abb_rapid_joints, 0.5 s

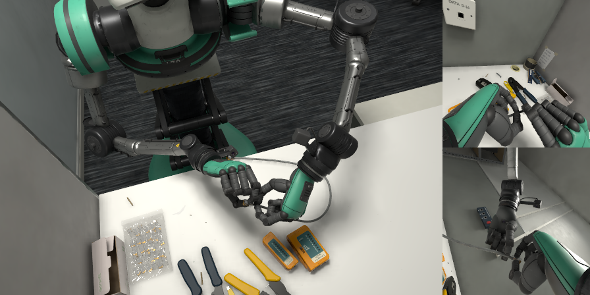R joints 39 13 -51 107 -63 -31 46, 602 82 168, 97 8 -23, 15 55 82, 0, tips 18 36 106, 19 54 108, 6 45 62, -10 43 56, -22 42 51. L joints 101 56 -91 92 126 -41 26, 597 97 148, -29 -76 -59, -96 24 16, 0, tips 18 -37 107, 19 -51 109, 7 -45 62, -10 -43 55, -22 -42 51. Torso joints 145. Camera 842 19 791, -54 6 -84, 24 97 -9
T_ROB_R: MoveAbsJ [38.7,12.5,-50.7,106.9,-62.5,-30.8,46.0], vmax, fine, tool0;
T_ROB_R: g_MoveTo 0.0;
T_ROB_R: Set_thumb [17.9,35.8,106.2];
T_ROB_R: Set_index [19.4,53.9,107.9];
T_ROB_R: Set_middle [6.3,45.1,62.5];
T_ROB_R: Set_ring [-10.0,42.8,55.6];
T_ROB_R: Set_little [-22.0,42.5,50.7];
T_ROB_L: MoveAbsJ [101.4,55.9,-90.5,91.8,125.7,-41.2,26.1], vmax, fine, tool0;
T_ROB_L: g_MoveTo 0.0;
T_ROB_L: Set_thumb [17.7,-37.1,106.9];
T_ROB_L: Set_index [19.1,-50.9,108.6];
T_ROB_L: Set_middle [6.6,-44.7,62.1];
T_ROB_L: Set_ring [-10.4,-43.3,55.5];
T_ROB_L: Set_little [-22.1,-42.2,50.6];
Set_torso [145.2];

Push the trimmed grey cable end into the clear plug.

T_ROB_R: MoveAbsJ [38.7,12.4,-50.7,106.8,-62.7,-30.8,46.1], vmax, fine, tool0;
T_ROB_R: Set_thumb [21.6,52.9,96.2];
T_ROB_R: Set_index [23.0,37.8,96.8];
T_ROB_R: Set_middle [6.3,45.2,62.5];
T_ROB_R: Set_ring [-10.2,42.8,55.6];
T_ROB_R: Set_little [-21.5,42.0,51.0];
T_ROB_L: MoveAbsJ [102.0,55.6,-90.7,92.6,124.8,-40.9,27.8], vmax, fine, tool0;
T_ROB_L: g_MoveTo 0.2;
T_ROB_L: Set_thumb [20.0,-55.0,94.9];
T_ROB_L: Set_index [23.7,-33.9,94.6];
T_ROB_L: Set_middle [6.6,-44.6,62.5];
T_ROB_L: Set_ring [-10.6,-43.6,55.3];
T_ROB_L: Set_little [-21.4,-41.3,51.2];
